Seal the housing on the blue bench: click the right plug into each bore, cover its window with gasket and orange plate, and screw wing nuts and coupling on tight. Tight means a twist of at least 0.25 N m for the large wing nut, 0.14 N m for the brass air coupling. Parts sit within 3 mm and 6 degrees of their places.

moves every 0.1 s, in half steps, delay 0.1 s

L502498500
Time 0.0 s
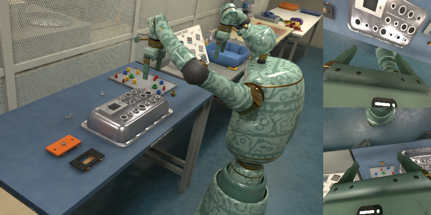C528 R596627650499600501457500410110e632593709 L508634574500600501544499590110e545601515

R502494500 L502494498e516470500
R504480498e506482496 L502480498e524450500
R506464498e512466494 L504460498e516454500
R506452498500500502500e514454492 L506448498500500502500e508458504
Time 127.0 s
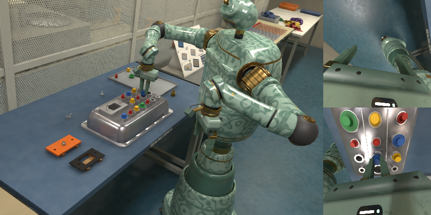C528 R503676610500600500407500538016e514614682 L558656483500600500479500598110e623612453

R502506502
R502508502
R500510502
R500512500
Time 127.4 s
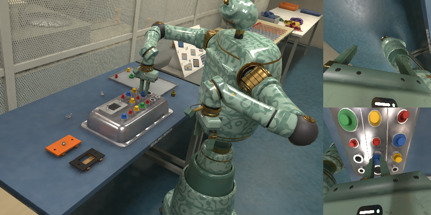C528 R503678611500600500407500538016e514615682 L558656483500600500479500598110e623612453

R500512500
R502512500
R502512500
R502516500
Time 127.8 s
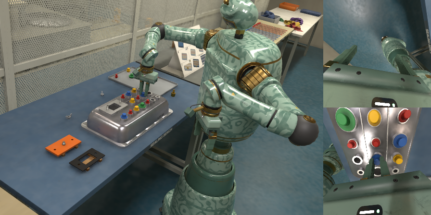C528 R503679611499600500407499538016e514616682 L558656483500600500479500598110e623612453

R502520500
R502526502
R502530500
R500500500
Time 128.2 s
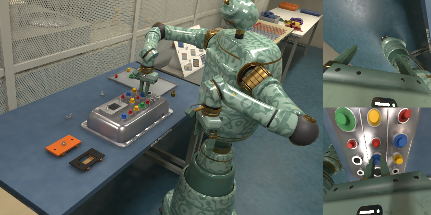C528 R503679611499600500407499538016e514616682 L558656483500600500479500598110e623612453

hold
hold
hold
hold
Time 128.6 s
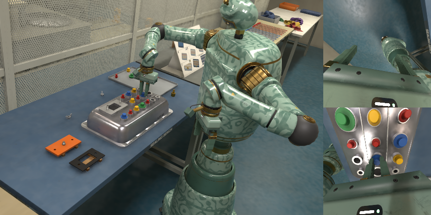C528 R503679611499600500407500538016e514616682 L558656483500600500479500598110e623612453

hold
R502498500
R502496500
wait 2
R502496500500500500512
R502498500
R500498500
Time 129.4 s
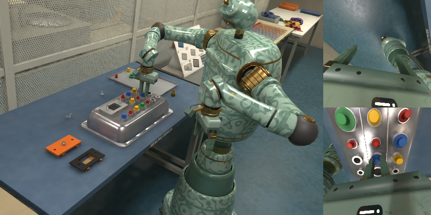C528 R503679611499600500407499538028e514616682 L558656483500600500479500598110e623612453

R500494502
R500472504
R498452512500500500504
R490456544
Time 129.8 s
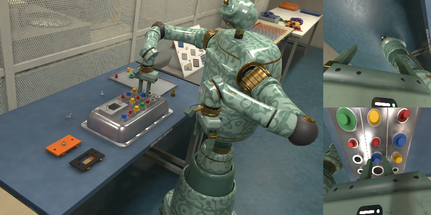C528 R503675611499600500407500538033e514613684 L558656483500600500479500598110e623612453

R483474582
R479490604
R477498610
R477502608
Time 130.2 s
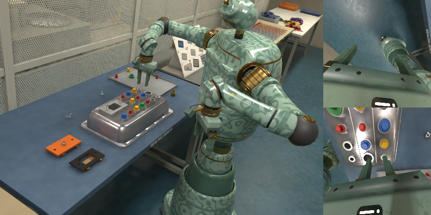C528 R499671628499600499407500538032e525610699 L558656483500600500479500598110e623612453

R477504608
R477508610
R477514608
R477518608
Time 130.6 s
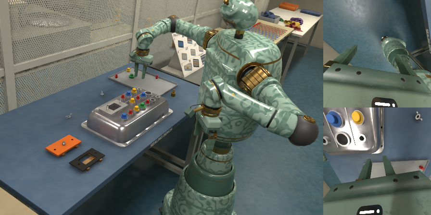C528 R494672651500600499407500538032e538610712 L558656483500600500479500598110e623612453

R477520608
R477522608
R477522608502500500500
R477522608
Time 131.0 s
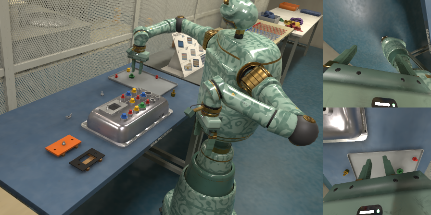C528 R489676674500600499407500538032e548611717 L558656483500600500479500598110e623612453

R477522608
R477520606
R477520608
R477520608
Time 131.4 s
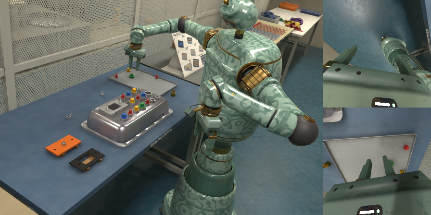C528 R484681697500600499407500538032e552612719 L558656483500600500479500598110e623612453

R477520608
R477522606
R477522604
R477526600e462504478
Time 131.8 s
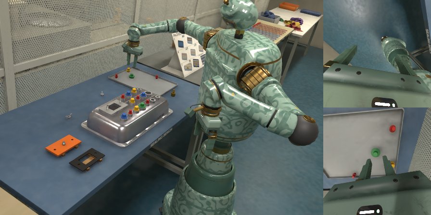C528 R479686720500600499407501538032e548613718 L558656483500600500479500598110e623612453

R479528586e456508472
R485534556e464516474
R494540526e478522482
R496526506
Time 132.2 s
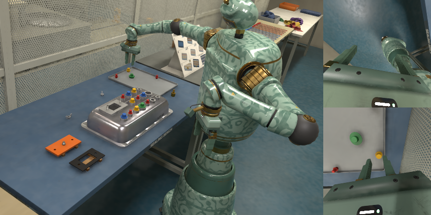C528 R476693735500600499407501538032e541617713 L558656483500600500479500598110e623612453

hold
R500500498502500500500
hold
hold
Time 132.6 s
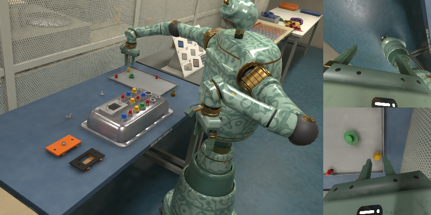C528 R475695735500600500407500538032e540617712 L558656483500600500479500598110e623612453

R498506500500500502490
R498514500
R500520500500500500500
R500520500
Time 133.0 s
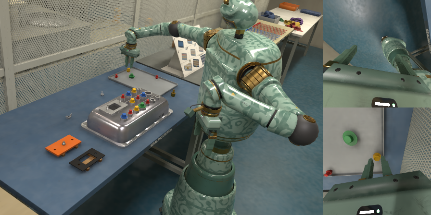C528 R475697735500600500407500538022e539618712 L558656483500600500479500598110e623612453

R500516500
R502512500
R500510498
R500510500
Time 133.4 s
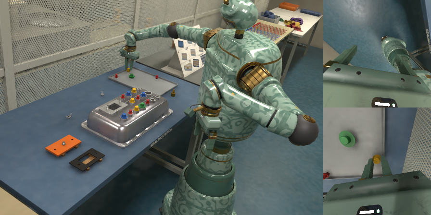C528 R475700735500600500407500538022e539620711 L558656483500600500479500598110e623612453

hold
hold
R502502500500500500478
hold
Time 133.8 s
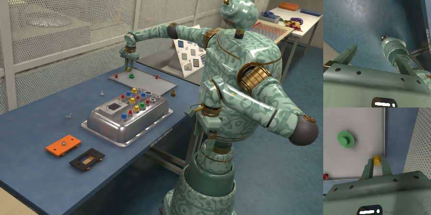C528 R475702735500600500407500538020e538620711 L558656483500600500479500598110e623612453

hold
hold
hold
hold
R502474496
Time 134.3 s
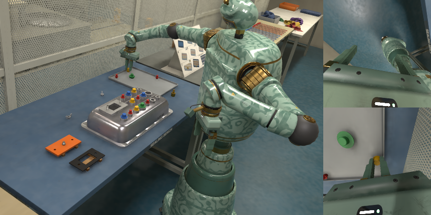C528 R475702735500600500407500538017e538620711 L558656483500600500479500598110e623612453

R504448488
R514442456
R525452420
R531462398
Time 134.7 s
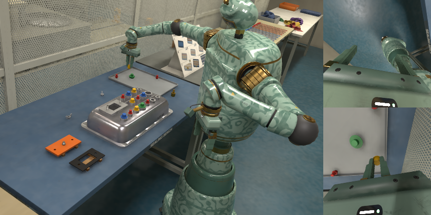C528 R478691727499600501407499538017e547614717 L558656483500600500479500598110e623612453

R533468392
R533472390
R533472390
R533472390
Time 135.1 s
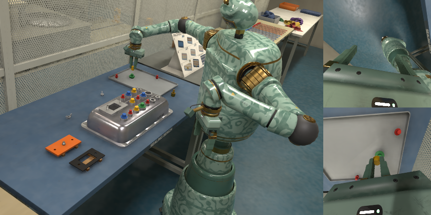C528 R484685704499600501407499538017e553612720 L558656483500600500479500598110e623612453

R533470390
R531470390498500498500
R531472390
R533472390
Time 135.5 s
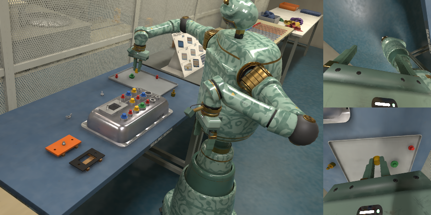C528 R491679681499600501407499538017e552611719 L558656483500600500479500598110e623612453

R533472390
R533470390e456490478
R533470390498500498500
R531472390
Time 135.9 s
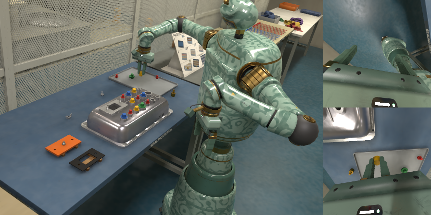C528 R498673661499600501407499538017e546611717 L558656483500600500479500598110e623612453

R533476390
R533480390
R533486390
R533494388
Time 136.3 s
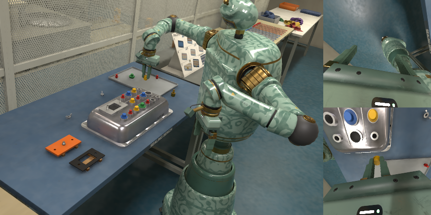C528 R504668639500600501407499538017e533609707 L558656483500600500479500598110e623612453

R533498388
R535500388
R535502392
R527512408
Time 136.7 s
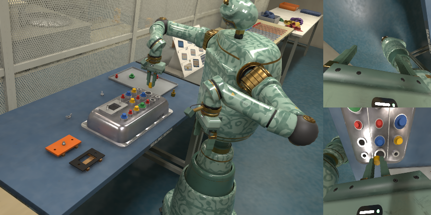C528 R512668613500600501407500538017e515611685 L558656483500600500479500598110e623612453

R521524430
R512536462
R504538488
R502526498
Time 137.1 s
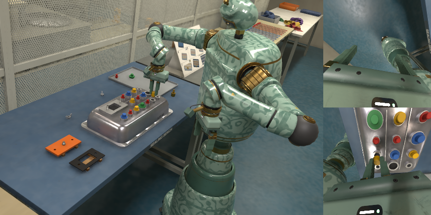C528 R515675603500600500407500538017e511616675 L558656483500600500479500598110e623612453

hold
hold
hold
R500500502
hold
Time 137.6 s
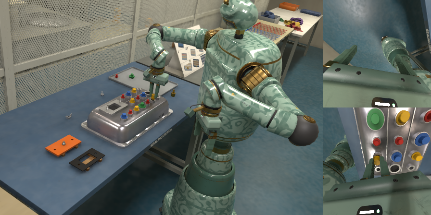C528 R515676603500600500407500538017e511617675 L558656483500600500479500598110e623612453

R500502502
R500506502
R500510502
R500512500
